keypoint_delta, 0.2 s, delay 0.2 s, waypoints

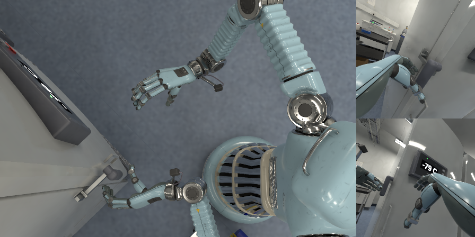R -74 1219 231, -48 65 -59, -71 -68 -17, 108, tips 16 23 126, 25 155 127, 7 155 127, -11 156 122, -28 156 103. L -181 1221 -15, -58 42 69, 77 2 64, 86, tips 16 -36 127, 24 -140 128, 7 -138 128, -11 -137 124, -28 -144 106. Camera 2281, 0 99 15, 100 0 0

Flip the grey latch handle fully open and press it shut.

R500500500i500501499m500500500r500500500 L556470460500503501493498493t500501500i501497499m500495499r500493498l500498500
